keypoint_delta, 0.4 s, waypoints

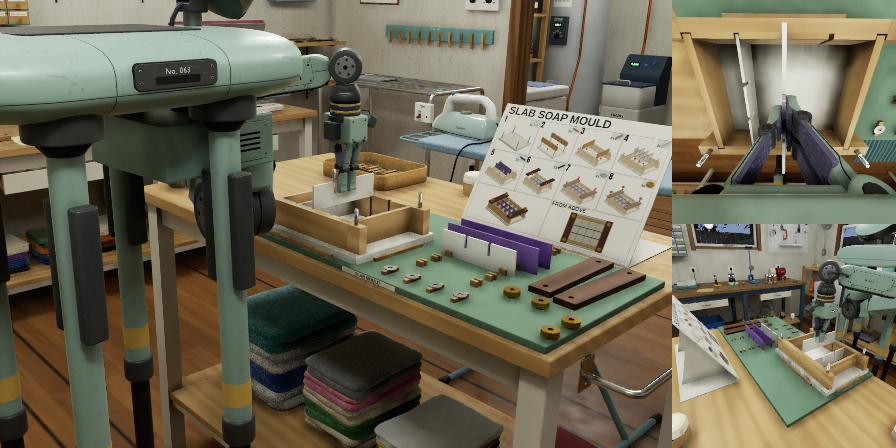R 23 386 1488, 0 100 1, 67 0 -74, 3. Base. Camera 1354, 0 31 95, 100 -1 0

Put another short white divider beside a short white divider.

R500525500503500497497500504 B500500500
